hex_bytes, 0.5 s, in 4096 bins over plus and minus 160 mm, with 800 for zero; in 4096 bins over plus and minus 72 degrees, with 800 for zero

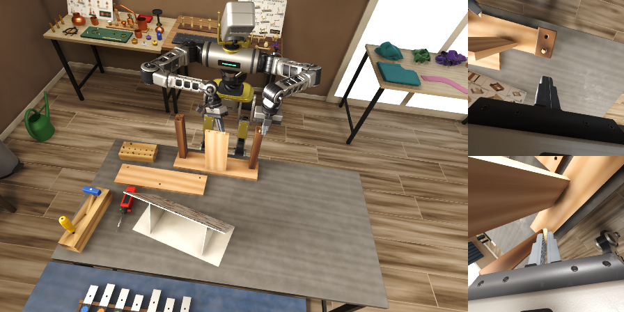R 9 939 914, 28 86 -43, -59 51 62, 6. L 194 813 794, 0 100 0, 99 0 -12, 0. Base. Camera 1921, 6 78 62, 100 -8 0

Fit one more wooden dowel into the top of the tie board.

8A56FF5838356EB9ECFFF800800800800800800FFF800800800
